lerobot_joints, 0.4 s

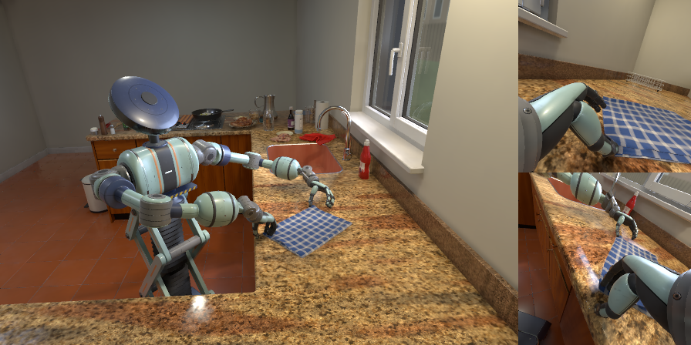R joints 94 3 -105 81 -66 39 165, 465 185 18, -15 4 -99, 9 100 3, 36, tips 15 21 124, 21 73 125, 4 72 125, -12 73 121. L joints -10 66 13 78 137 -46 -26, 517 528 29, 35 -74 -58, -93 -21 -29, 71, tips 14 -3 124, 21 -89 125, 4 -89 125, -13 -90 122. Torso joints 392. Camera 1242 -621 771, -64 66 -39, 73 68 -3
{"right_j1.pos": 93.9, "right_j2.pos": 3.3, "right_j3.pos": -105.5, "right_j4.pos": 81.5, "right_j5.pos": -65.7, "right_j6.pos": 39.0, "right_j7.pos": 164.6, "right_grip.pos": 38, "right_thumb_x.pos": 14.8, "right_thumb_y.pos": 21.5, "right_thumb_z.pos": 124.2, "right_index_x.pos": 21.2, "right_index_y.pos": 72.6, "right_index_z.pos": 125.3, "right_middle_x.pos": 3.8, "right_middle_y.pos": 72.4, "right_middle_z.pos": 125.2, "right_ring_x.pos": -12.4, "right_ring_y.pos": 72.6, "right_ring_z.pos": 121.4, "left_j1.pos": -10.3, "left_j2.pos": 65.9, "left_j3.pos": 12.8, "left_j4.pos": 78.4, "left_j5.pos": 137.0, "left_j6.pos": -45.6, "left_j7.pos": -26.2, "left_grip.pos": 74, "left_thumb_x.pos": 13.6, "left_thumb_y.pos": -3.1, "left_thumb_z.pos": 123.8, "left_index_x.pos": 21.0, "left_index_y.pos": -89.2, "left_index_z.pos": 125.3, "left_middle_x.pos": 4.0, "left_middle_y.pos": -89.0, "left_middle_z.pos": 125.1, "left_ring_x.pos": -12.7, "left_ring_y.pos": -89.7, "left_ring_z.pos": 121.9, "t1.pos": 392.3}

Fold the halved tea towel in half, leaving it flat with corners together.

{"right_j1.pos": 93.5, "right_j2.pos": 2.9, "right_j3.pos": -105.7, "right_j4.pos": 80.8, "right_j5.pos": -65.6, "right_j6.pos": 39.5, "right_j7.pos": 164.3, "right_grip.pos": 40, "right_thumb_x.pos": 14.9, "right_thumb_y.pos": 21.3, "right_thumb_z.pos": 124.2, "right_index_x.pos": 21.2, "right_index_y.pos": 72.7, "right_index_z.pos": 125.3, "right_middle_x.pos": 3.2, "right_middle_y.pos": 76.5, "right_middle_z.pos": 127.3, "right_ring_x.pos": -12.4, "right_ring_y.pos": 72.7, "right_ring_z.pos": 121.4, "left_j1.pos": -6.9, "left_j2.pos": 66.0, "left_j3.pos": 11.9, "left_j4.pos": 73.2, "left_j5.pos": 137.3, "left_j6.pos": -49.8, "left_j7.pos": -27.7, "left_grip.pos": 73, "left_thumb_x.pos": 14.5, "left_thumb_y.pos": -4.3, "left_thumb_z.pos": 124.1, "left_index_x.pos": 21.0, "left_index_y.pos": -89.0, "left_index_z.pos": 125.3, "left_middle_x.pos": 4.0, "left_middle_y.pos": -88.8, "left_middle_z.pos": 125.1, "left_ring_x.pos": -12.7, "left_ring_y.pos": -89.4, "left_ring_z.pos": 121.9, "t1.pos": 392.2}
